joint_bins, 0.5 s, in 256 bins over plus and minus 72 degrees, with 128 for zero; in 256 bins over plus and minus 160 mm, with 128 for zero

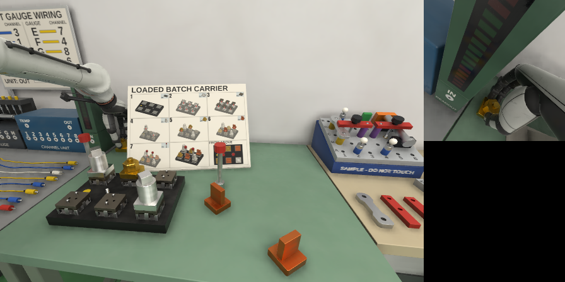R joints -2 40 67 -9 43 -14, 853 57 858, -1 0 -100, 100 7 -1, 30, tips 21 41 176, 33 92 178, 9 93 178, -14 58 81, -31 58 73. Torso joints 361. Base. Camera 160 -420 1180, 91 13 -40, 14 -99 -1

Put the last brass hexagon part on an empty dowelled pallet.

124 135 89 101 176 128 29 128 128 128 128 128 128 128 128 128 128 130 127 128 129 128 128 128 128 128
